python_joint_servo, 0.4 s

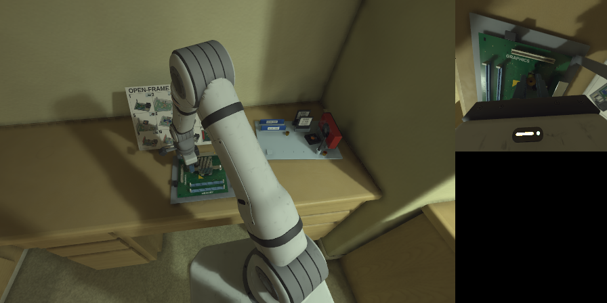R joints -23 43 108 0 28 -82, 530 198 54, 0 0 -100, 96 26 0, 18. Torso joints 514. Camera -1 136 778, 63 -12 -77, -19 -98 0
arm.servo_j([-0.400, 0.758, 1.892, -0.002, 0.494, -1.435])
arm.gripper.move(0.018)
torso.move(0.514)

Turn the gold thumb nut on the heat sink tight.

arm.servo_j([-0.399, 0.757, 1.892, 0.005, 0.495, -0.548])
arm.gripper.move(0.014)
